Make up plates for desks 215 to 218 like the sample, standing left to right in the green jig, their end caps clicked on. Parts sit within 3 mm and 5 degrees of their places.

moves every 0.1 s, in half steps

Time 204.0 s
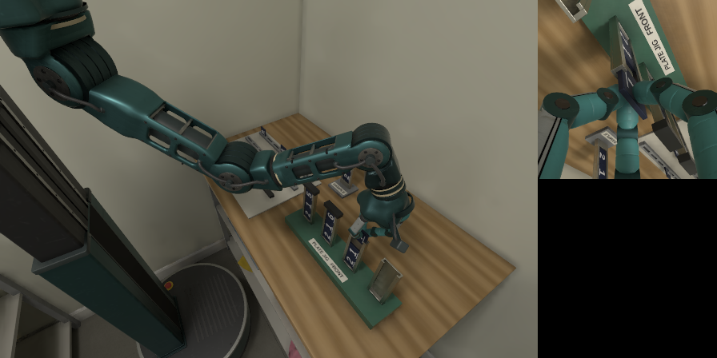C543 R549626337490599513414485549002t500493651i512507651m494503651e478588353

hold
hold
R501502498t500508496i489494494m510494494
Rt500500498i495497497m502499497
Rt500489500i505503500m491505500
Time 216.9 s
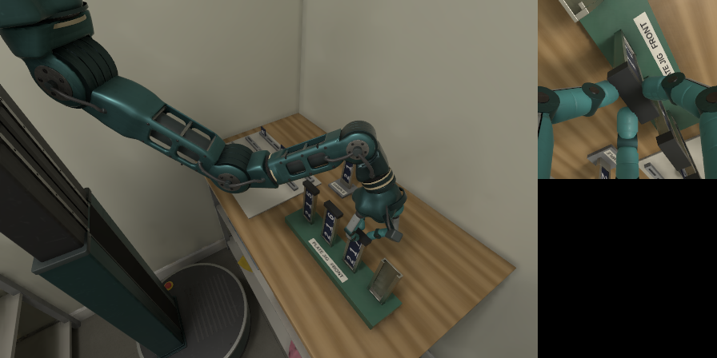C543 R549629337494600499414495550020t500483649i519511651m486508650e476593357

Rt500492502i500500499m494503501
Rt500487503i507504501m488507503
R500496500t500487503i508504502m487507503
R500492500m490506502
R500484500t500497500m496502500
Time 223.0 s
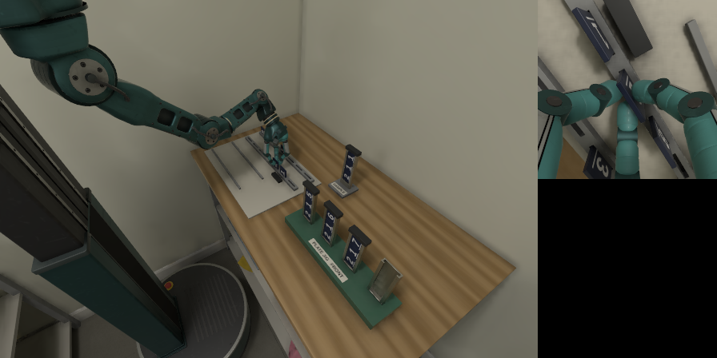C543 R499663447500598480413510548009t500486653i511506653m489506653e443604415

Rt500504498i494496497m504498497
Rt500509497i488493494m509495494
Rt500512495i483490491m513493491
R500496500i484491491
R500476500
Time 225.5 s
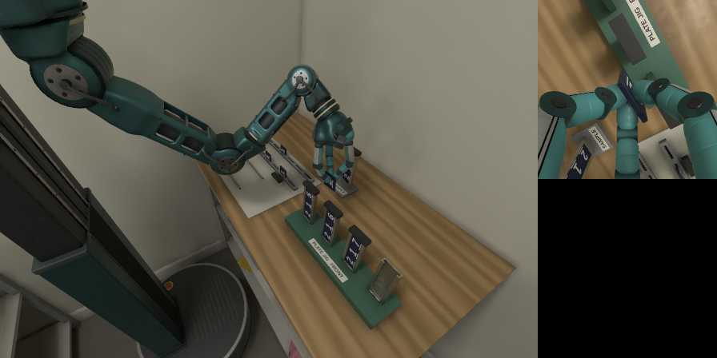C543 R536613368505595470414520548003t500492651i511506653m493504651e467602382

R544496399495498496500
R546496400495500496500
R546496400496500494500
R546498400496500494500
R545500403
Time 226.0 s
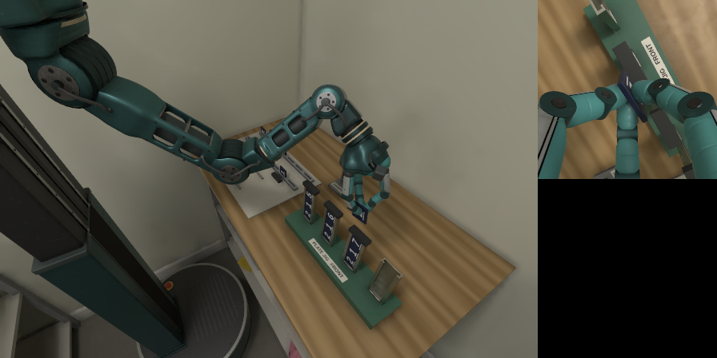C543 R548612341508594466415524546003t500492651i511506653m493504651e473598369

R539504416497500497500
R532508429497500497500
R524510447497500497500
R516506463
R510502482499498497500
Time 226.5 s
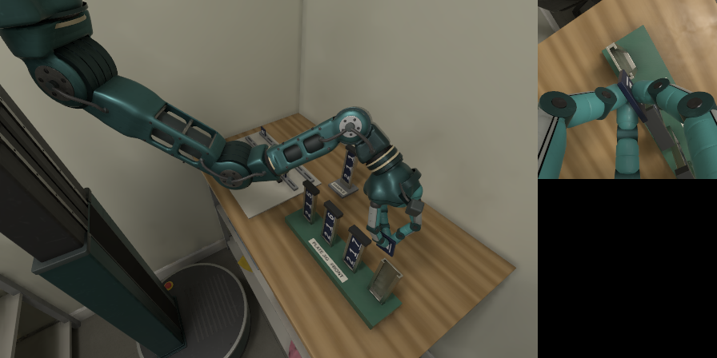C543 R556614323509593464415526546003t500492651i511506653m493504651e476593360

hold
hold
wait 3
R499500502
hold
hold
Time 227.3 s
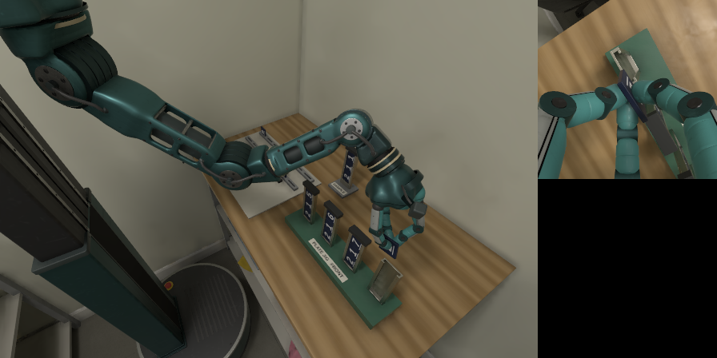C543 R556614323510593464415527545003t500492651i511506653m493504651e476593360

hold
R506512487500502500500
R513522473499504497500
R517524468499504497500
R515520473499504497500
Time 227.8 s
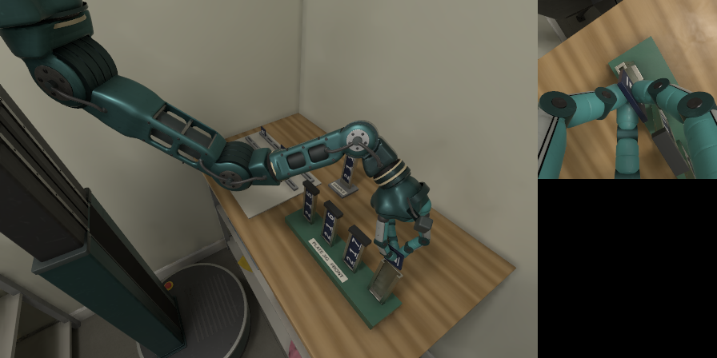C543 R559618318510592463416528547003t500492651i511506653m493504651e477592358

R509518486
R502516494
R498512499
R502508501
R507504504
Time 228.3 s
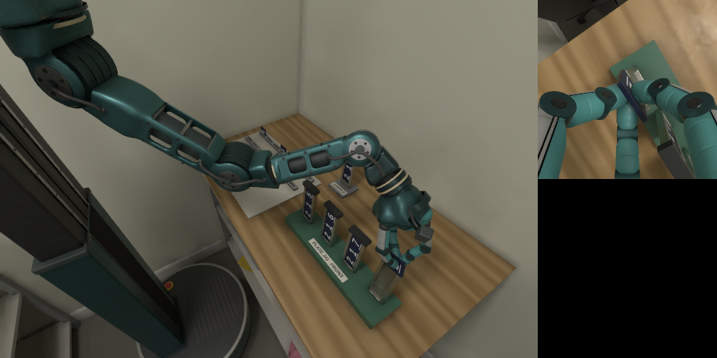C543 R560622317510592463417529548003t500492651i511506653m493504651e477592357

R510502508
R503502511502500501500
R494504513506500502500
R494508504513500506500
R500512494518500510500
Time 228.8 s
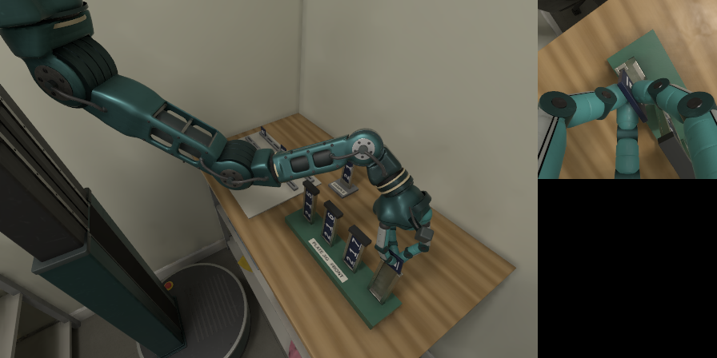C543 R560623319508594468416523549003t500492651i511506653m493504651e478590357

R504518487521500513500
R503520486521500513500
R503512491
R501504496506500502500
hold
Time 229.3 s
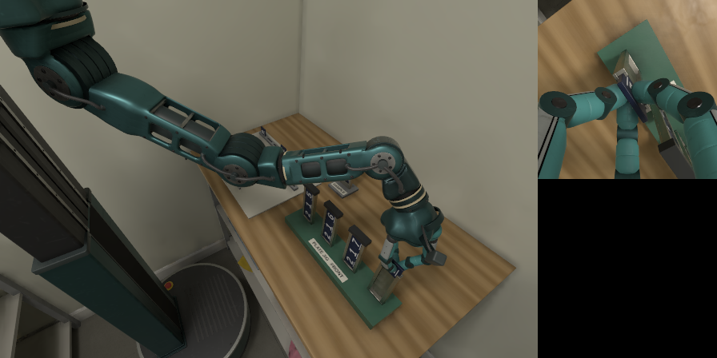C543 R561626317500598480415511551003t500492651i511506653m493504651e482583352

hold
R499500502
R500502500t500501498i490494494m505497496
R500502500t500492500i501501497m494503499
R500498500t500485501i509505499m487508501
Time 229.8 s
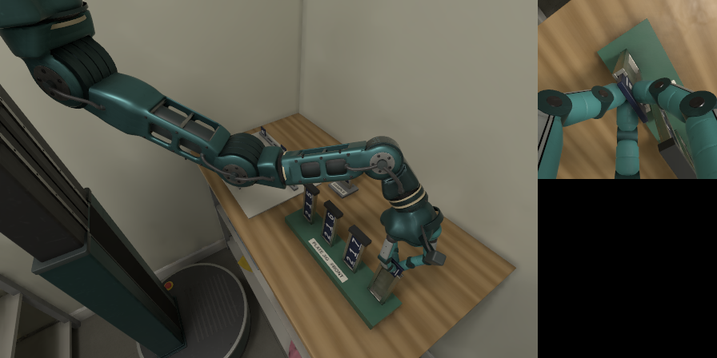C543 R561627317501598480415511551008t500487650i512507652m491505650e482583352

R500486500t500485502i510506500m485508502
R500474500i509505501m488507502
R498470499t500497501m495503501
R498472499i501501500m499500500
R500482500
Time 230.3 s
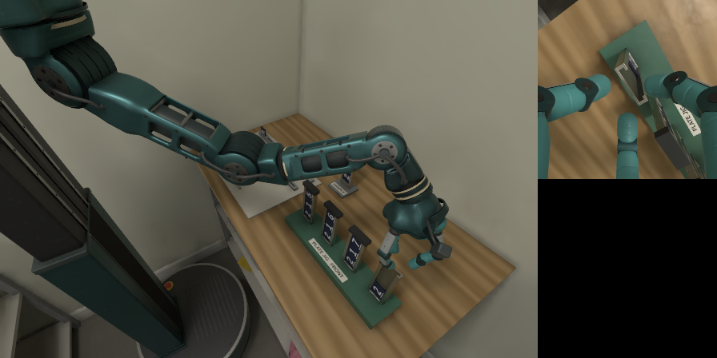C543 R560620317501598480415511551033t500475653i521512652m478513652e482582352

hold
R499500502
hold
R499500504
R489498520
R479494544
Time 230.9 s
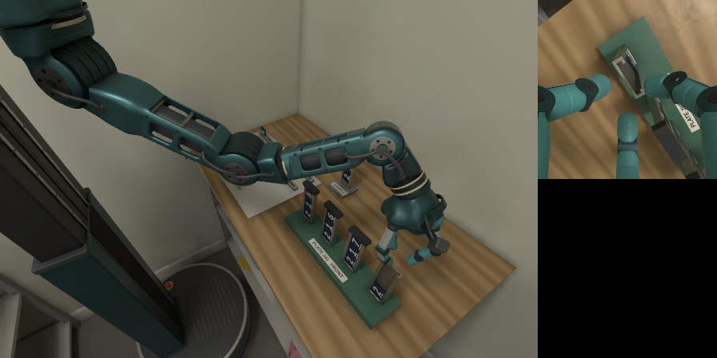C543 R559620319501598480415511551033t500475653i521512652m479512652e482582353

R468492570
R461494586
R455498597499498502500
R454500600
R454502600
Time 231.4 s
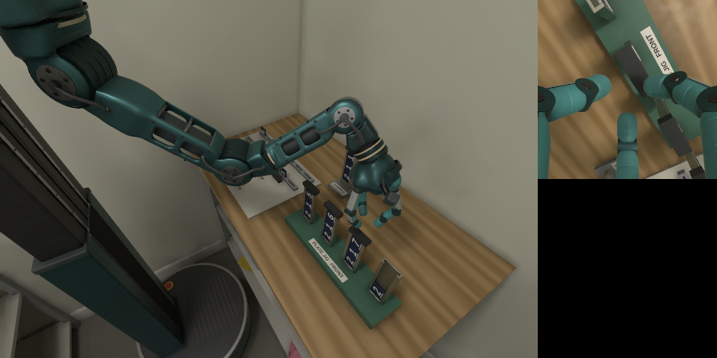C543 R550619340501598479414512550033t500475653i521512652m479512652e475595365

R454502599
R456502599
R456502599
R454502600
R454502600501498503500
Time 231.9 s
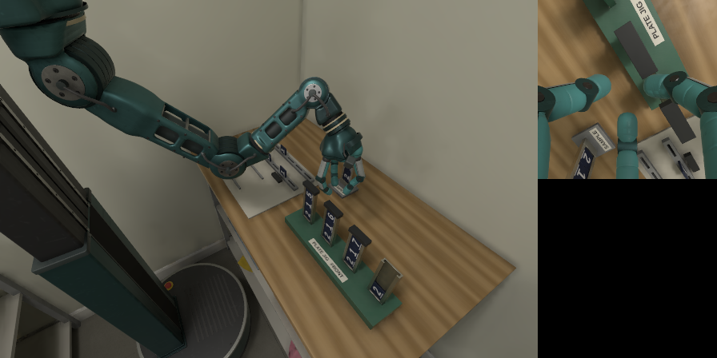C543 R536619369501598479414512550033t500475653i521512652m479512652e468602379

R454504600
R454506599
R457514595
R458524594
R456538593
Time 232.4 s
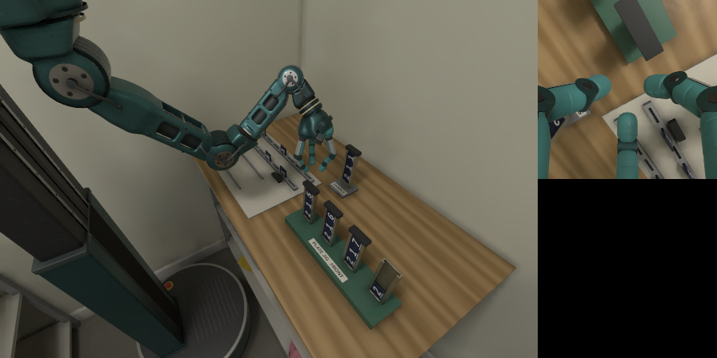C543 R526622392501598480414511550033t500475653i521512652m479512652e460605391

R457544591
R459548590
R460548588
R461548586502498501500
R460550588
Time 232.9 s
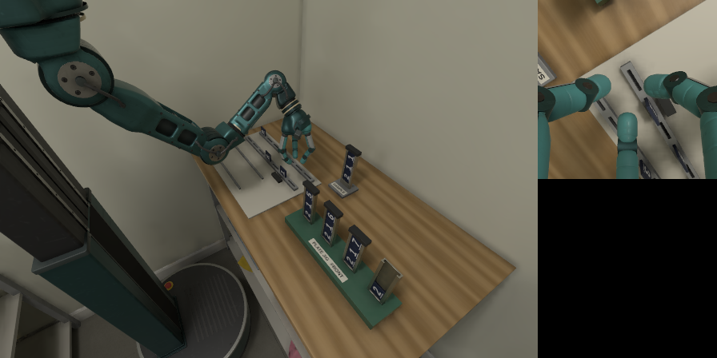C543 R514636418501598480413511549033t500475653i521512652m479512652e451608401

R461552584
R464552576
R471556560
R482556542
R490548524
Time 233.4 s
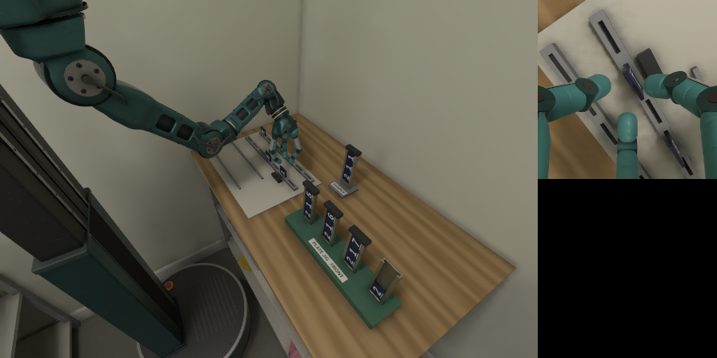C543 R507650434501598480413511549033t500475653i521512652m479512652e446608407

R497536509
R499520502
hold
hold
R500500500
R500504500t500503500i498499500m502499500
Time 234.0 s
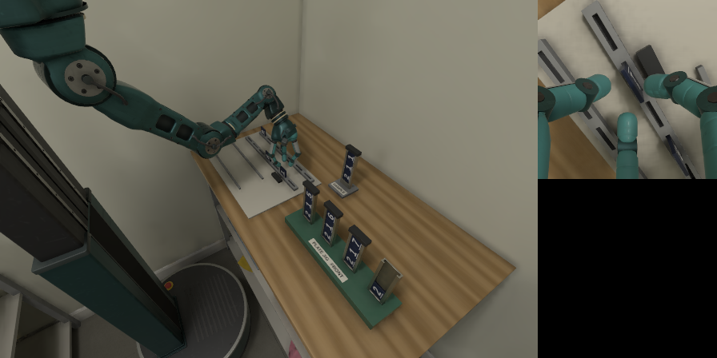C543 R506654435501598480413510549033t500475653i521512652m479512652e445608408

R500516500t500506500i496498500m504498500
R500528500i496498500m504498500
R500534500t500506500i496498500m504498500
R500532500t500506500i496498500m504498500
R500524500t500506500i496498500m504498500
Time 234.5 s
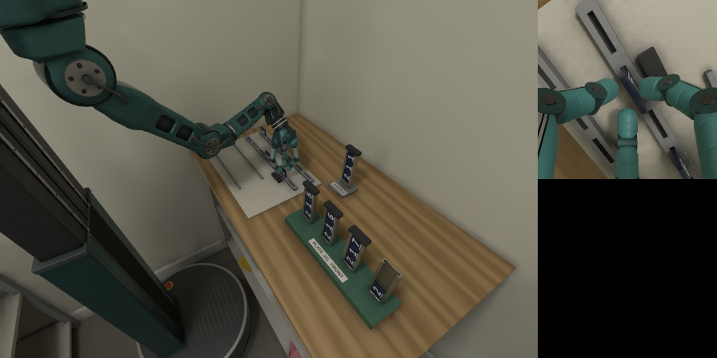C543 R506660435501598480413510549021t500483653i517510652m483510652e445608407

R500516500t500506500i496498500m504497500
R500508500t500506500i496498500m504497500
Rt500506500i496498500m504497500
Rt500506500i496497500m505497500
Rt500500499i500500499m505497500
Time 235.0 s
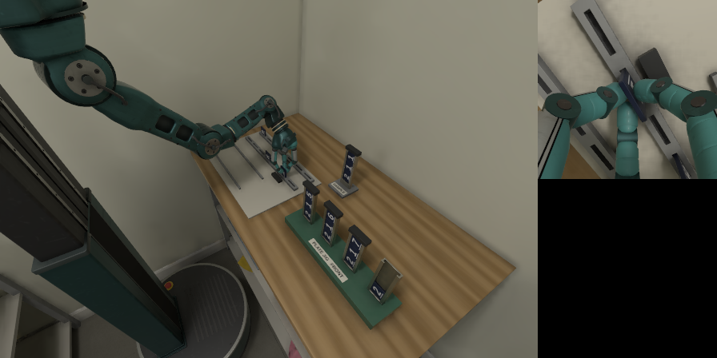C543 R506663435501598480413510549007t500492654i513507653m490506653e445608407

Ri500500499m505497500
Rm505497500
Rt500505498i494497497m504498497
Rt500510497i489494495m508495494
R500496500t500513494i484491491m512493490
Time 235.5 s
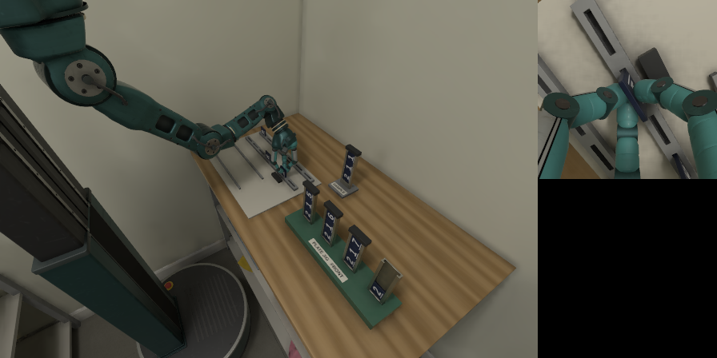C543 R506663435501598480413510549003t500492652i512507652m493504652e445608407

R499476497t500512494m513493491
R501452496
R507426485
R515412469498500499500
R524414447496500499500
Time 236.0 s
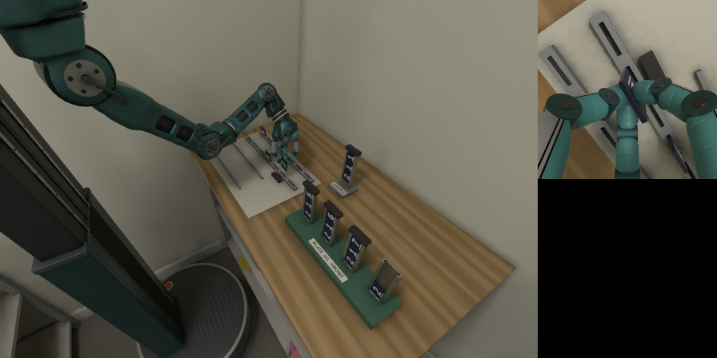C543 R508649432501598480413511549002t500493652i512507652m494504652e446608406

R530424430
R535430421496500499500
R536436417494500498500
R539438416494500498500
R539438416494500498500i486492492
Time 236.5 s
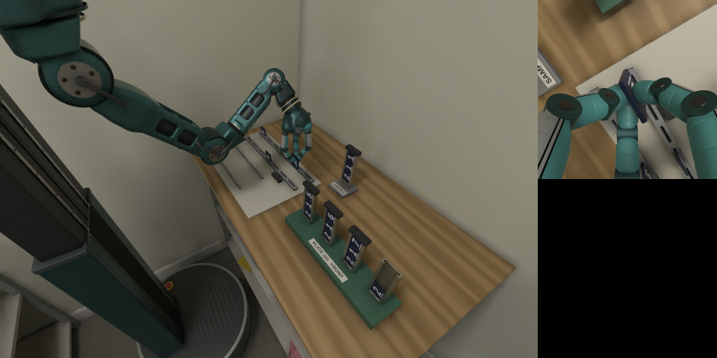C543 R517630411503597477414514548002t500493652i512507652m494504652e452608400

R536438417
R537440415496500499500
R539448414494500498500
R541456408495500496500
R543470405495500496500
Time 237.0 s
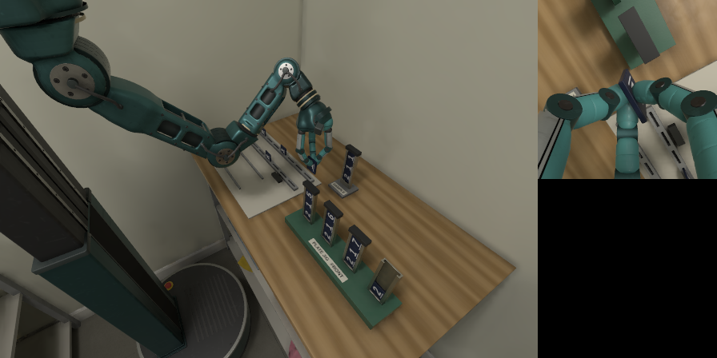C543 R527616389504596474414517548002t500493652i512507652m494504652e462604392

R544484401495500496500
R544492401495500496500
R544494399495500496500
R544496399495500496500
R544498399495500496500
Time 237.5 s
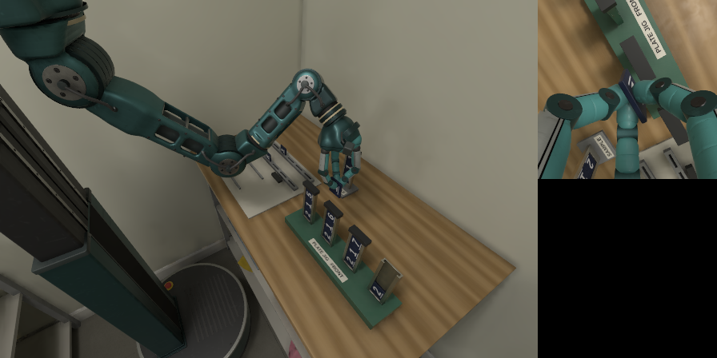C543 R539613362507595470414521547002t500493652i512507652m494504652e468602379

R546496401495500496500
R546496401495500496500
R543498403495500496500
R541498404495500496500
R536504417495500496500
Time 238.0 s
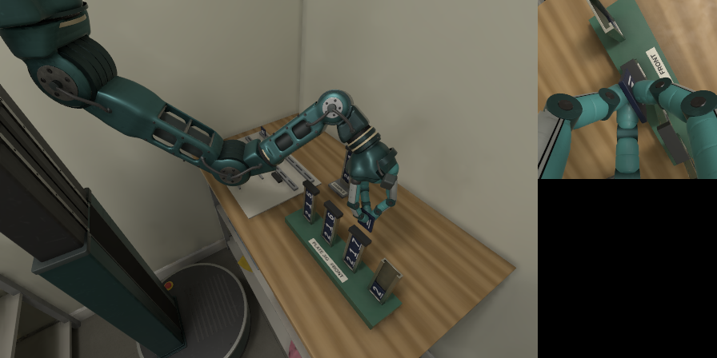C543 R550612336508594466415525546002t500493652i512507652m494504652e474597366

R531508432
R523510449497498497500
R516508463
R508504482499500497500
hold
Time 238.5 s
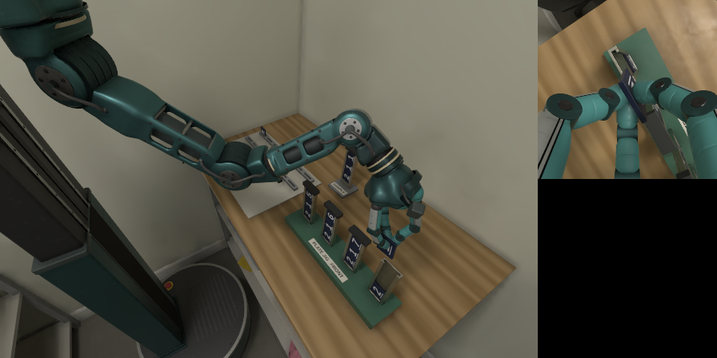C543 R556614323510593464415527545002t500493652i512507652m494504652e476593360

R499500502
hold
hold
hold
R509510486501498496500
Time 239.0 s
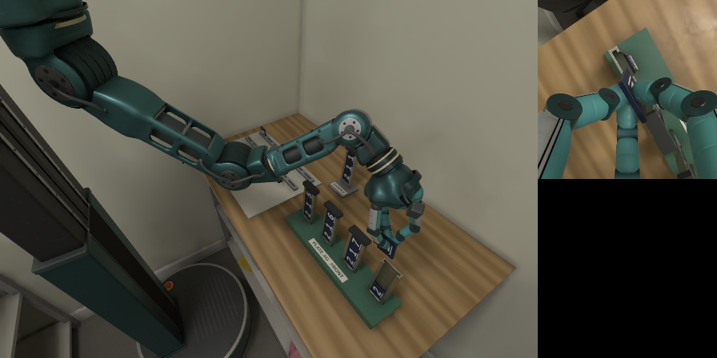C543 R556614323511593464415528545002t500493652i512507652m494504652e476594360

R515520473504496495500
R515522467504496495500
R514518471504496495500
R510518482502498494500
R504516495
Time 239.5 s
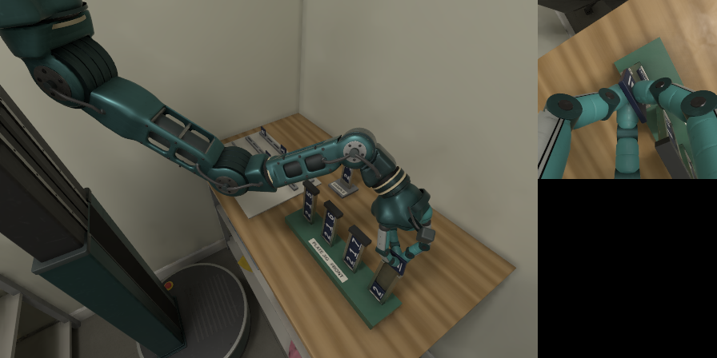C543 R560620317516593467415530544002t500493652i512507652m494504652e475594356

R500512500
R502508501
R505506504
R508502507
R503500511502500501500
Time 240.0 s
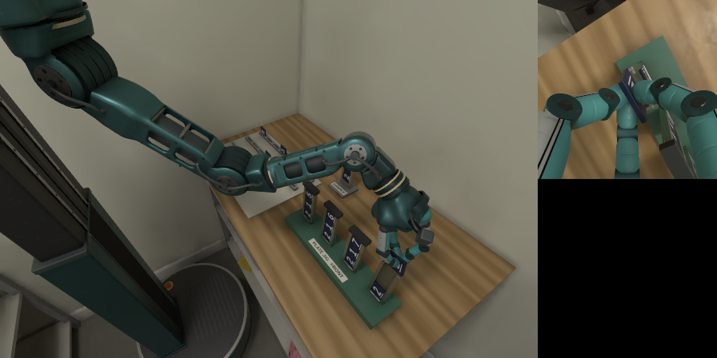C543 R561622317516593466415530544002t500493652i512507652m494504652e475594356

R496502513505500504500
R496508505510500508500
R500514494518500510500
R503520486521500511500
R503520486521500511500
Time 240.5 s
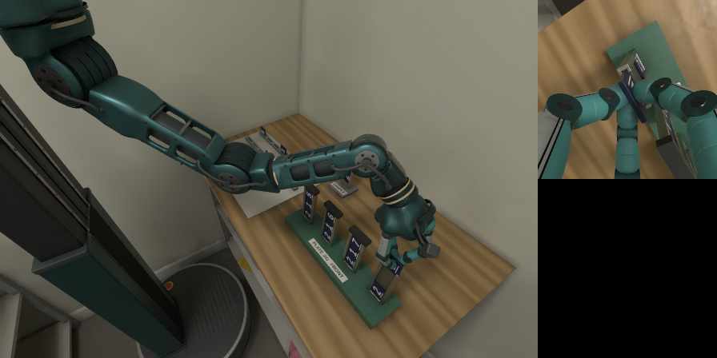C543 R560625317508597479413517547002t500493652i512507652m494504652e478589353

R503512492512500508500
hold
hold
hold
R500502500t500508495i489494494m509495494
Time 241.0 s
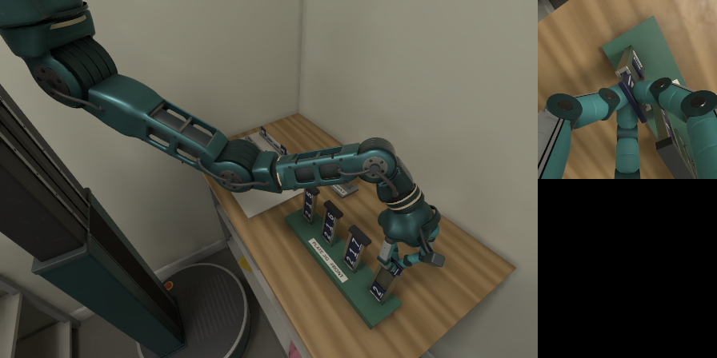C543 R560626317506598482413514547002t500493652i512507652m494504652e479586351

Rt500503498i496498498m503498498
Rt500499500i501500500m499500500
R500498500t500499500i501501500m499501500
R499486502t500498500i501501500m498501500
R499474502t500498500i501501500
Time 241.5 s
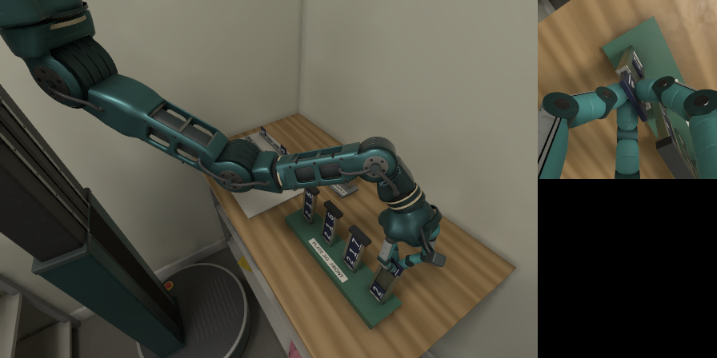C543 R561625317506598482413514548007t500491652i514508653m491505652e479586351

R500468500t500493500i504503500m495503500
R498472499t500487500i509505500m490506500
R499482497t500487500i509505500m489506500
R500494500i506503500
Ri501501500
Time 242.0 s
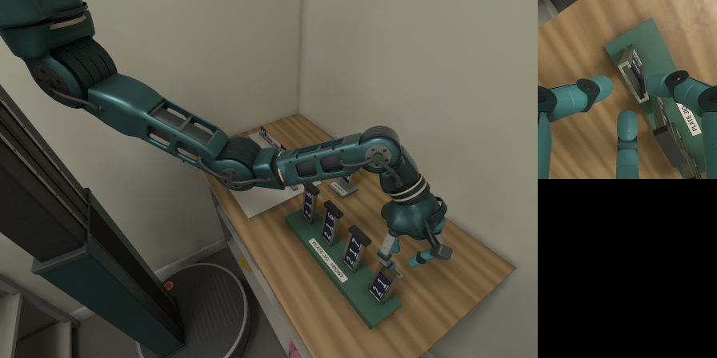C543 R560620317506598482413514547032t500477652i523513653m481511652e480584351

Ri498499500
R499498504i498499500
R489496520
R477496543
R466494571m499500500
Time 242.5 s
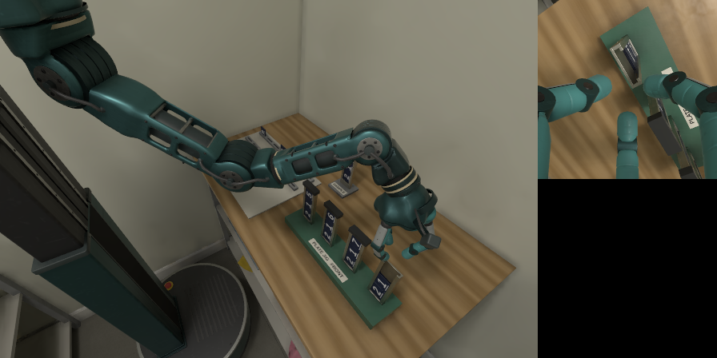C543 R557619323506598482413514548031t500476652i521512653m480512652e479588353

R458494589
R452496598499500502500
R452498600
R451500602501500504500
R452502600
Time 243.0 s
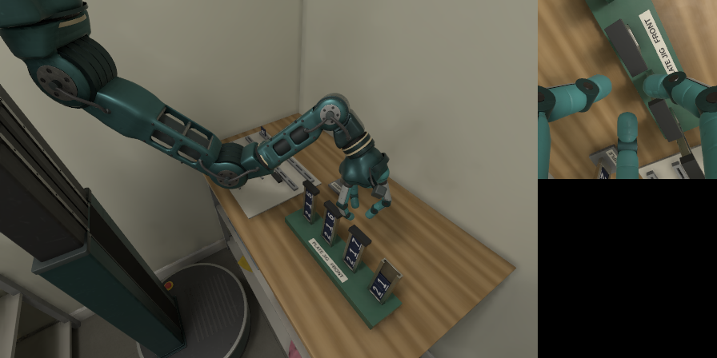C543 R546618346506598482413514547032t500476652i521512653m479512652e472599367

R452504600
R452504600499502502500
R451502602
R451502602
R452504600499500504500
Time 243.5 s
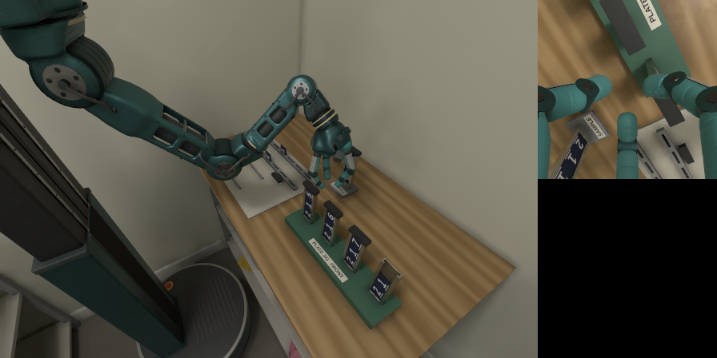C543 R532619375505598482413513548032t500476652i521512653m479512652e464605381

R452508600
R454514599
R452522598501500503500
R453528596
R453532596
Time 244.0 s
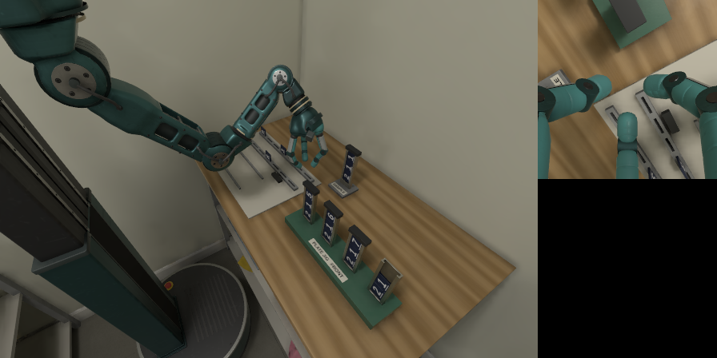C543 R520624401503598481413512548032t500476652i521512653m479512652e456608393

R453534596499502502500
R456534595
R456532595499500502500
R454532594
R454532594501500503500
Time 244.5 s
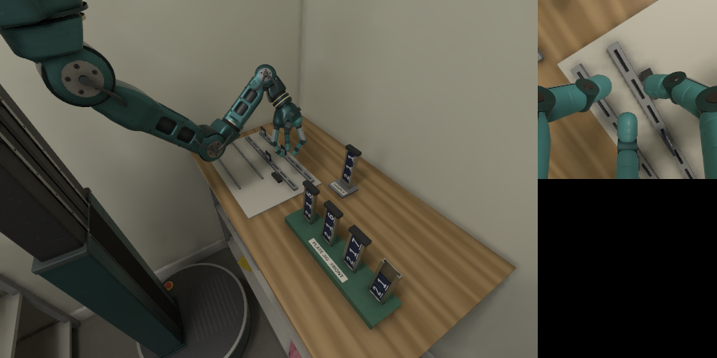C543 R508633426502598480413512548032t500476652i521512653m479512652e448608404

R455534597
R456534595
R454534594499500502500
R455534590
R459538585
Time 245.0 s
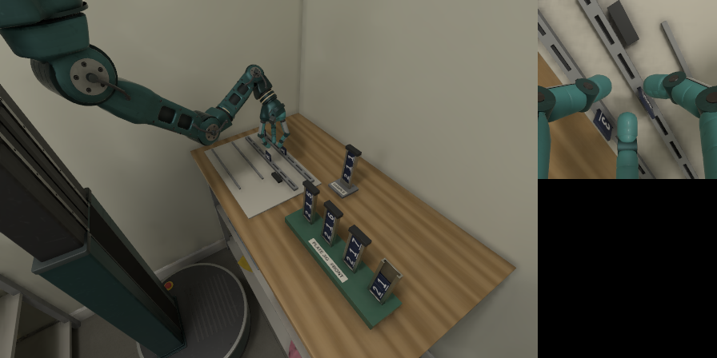C543 R496642451501598480413511548032t500476652i521512653m479512652e443603417

R468544570
R477548549
R487546527
R494538511
R499522502
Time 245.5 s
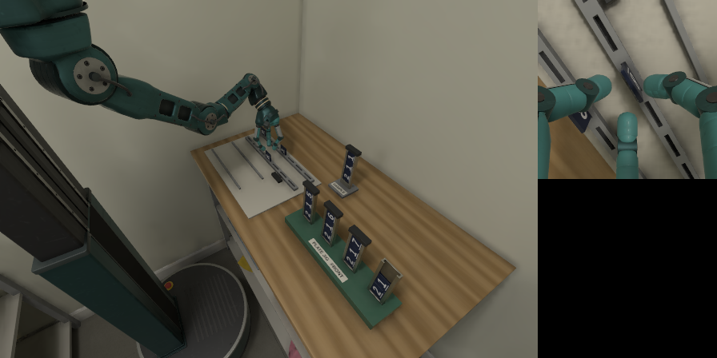C543 R491654460501598480413511548032t500476652i521512653m479512652e441598423

hold
R500500500
hold
R500502500t500503500i497499500m502499500
R500514500t500505500i496497500m504498500
R500528500i495497500
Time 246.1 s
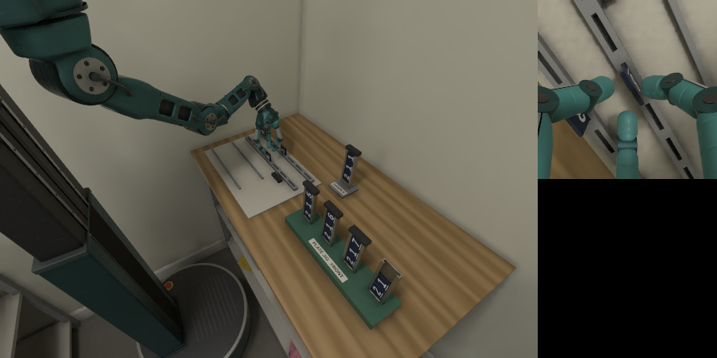C543 R491655460501598480413511548027t500479652i519511653m480511652e441598423

R500534500t500505500i495497500m504498500
R502532501t500505500i495497500m504498500
R502524501t500505500i495497500m504498500
R500516500t500505500i495497500m504498500
Rt500505500i495497500m504498500
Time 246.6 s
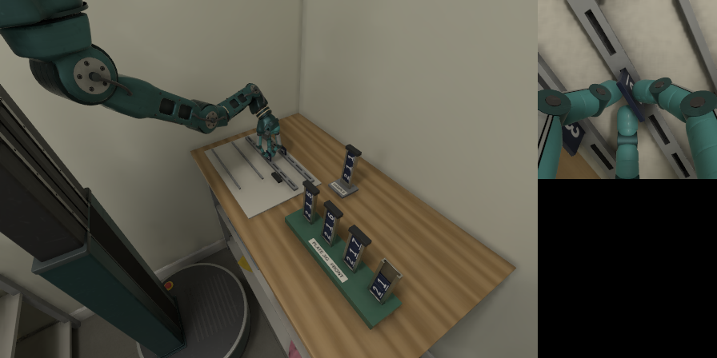C543 R492663460501598480413510548012t500487653i512507653m487508652e442597424

Rt500505500i495497499m504498500
Rt500505500i499500499m504498500
R500502500t500501499m504498500
Rt500500499m505497500
Rm505497500
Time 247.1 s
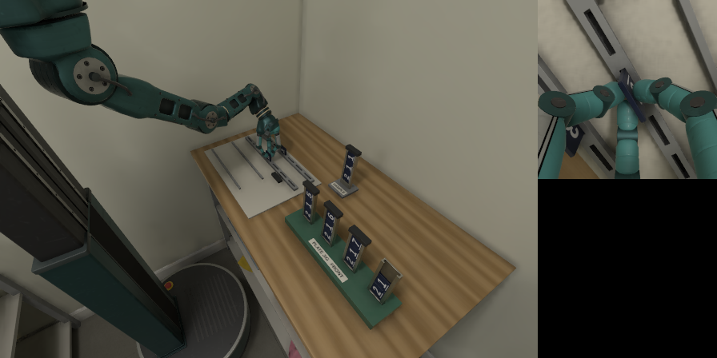C543 R491663460501598480413511548007t500489652i512507653m491505653e442597424

Rm505497500
Rt500503499i495497498m504498498
R500496500t500507497i490494495m508495494
R501476498t500510495i485491491m513493490
R502452494t500510495i485491491m513492491
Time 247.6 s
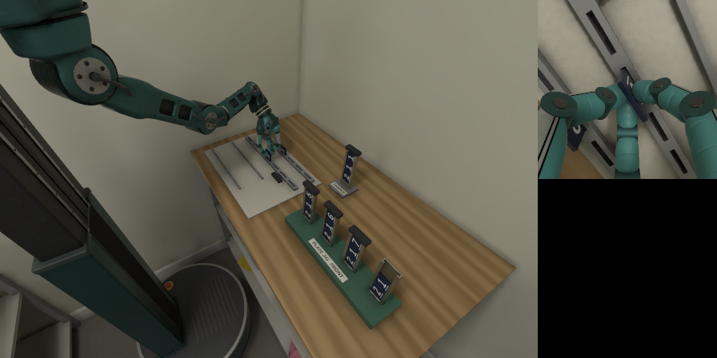C543 R492659460501598480413511548002t500492651i511507653m494503652e442598424

R509428480
R517416461498500499500
R529422438t500508496
R537438422496500499500
R543450409494500498500
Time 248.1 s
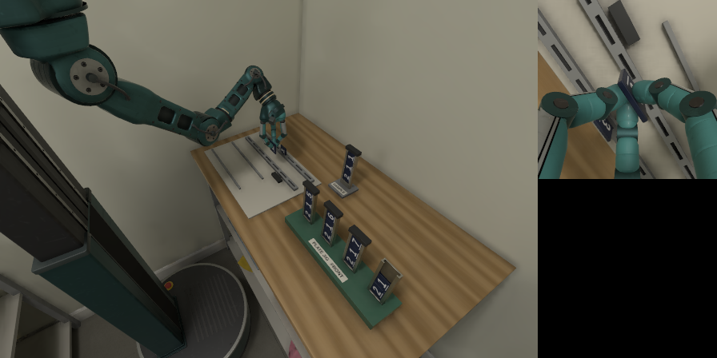C543 R498641446502598479413512548002t500492651i511507653m494503652e443603416

R544454405
R544454405494502498500
R544456407
R543456409494500498500
R543456409
